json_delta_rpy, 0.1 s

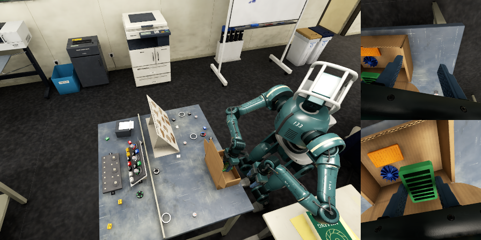R 490 52 896, 23 7 -97, 2 100 7, 50. L 392 186 921, 25 -7 -96, 26 97 0, 64. Base. Camera 936 588 2009, -18 -66 -73, -97 25 1

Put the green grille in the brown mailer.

{"right": {"position": {"x": 0.4, "y": 4.9, "z": -2.8}, "rotation": {"roll": -0.9, "pitch": -0.3, "yaw": 0.4}, "grip": 0.40}, "left": {"position": {"x": -2.3, "y": 5.1, "z": 0.7}, "rotation": {"roll": 0.1, "pitch": 0.2, "yaw": 0.0}}}
